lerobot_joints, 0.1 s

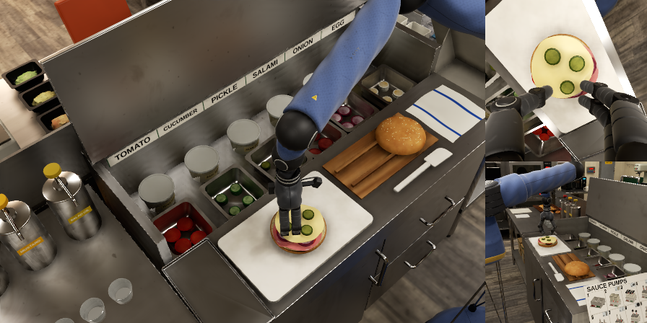R joints 101 -4 -111 87 -69 12 56, 710 234 207, 0 0 -100, -58 82 0, 48, tips 0 -36 177, 15 34 178, -15 34 178. Torso joints 787. Base. Camera 341 898 1369, 39 -51 -77, -84 -53 -7
{"j1.pos": 101.4, "j2.pos": -3.6, "j3.pos": -111.0, "j4.pos": 87.1, "j5.pos": -68.8, "j6.pos": 12.0, "j7.pos": 55.7, "grip.pos": 31, "thumb_x.pos": 0.0, "thumb_y.pos": -35.8, "thumb_z.pos": 176.8, "index_x.pos": 15.2, "index_y.pos": 34.2, "index_z.pos": 178.1, "middle_x.pos": -15.2, "middle_y.pos": 34.4, "middle_z.pos": 178.4, "t1.pos": 786.7, "forward.pos": 0.0, "left.pos": 0.0, "turn_left.pos": 0.0}

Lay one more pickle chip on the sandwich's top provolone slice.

{"j1.pos": 101.6, "j2.pos": -0.3, "j3.pos": -111.4, "j4.pos": 87.5, "j5.pos": -68.9, "j6.pos": 12.2, "j7.pos": 53.7, "grip.pos": 36, "thumb_x.pos": 0.0, "thumb_y.pos": -39.8, "thumb_z.pos": 176.8, "index_x.pos": 15.2, "index_y.pos": 38.2, "index_z.pos": 178.1, "middle_x.pos": -15.2, "middle_y.pos": 38.4, "middle_z.pos": 178.4, "t1.pos": 786.9, "forward.pos": 0.0, "left.pos": -0.1, "turn_left.pos": 0.0}
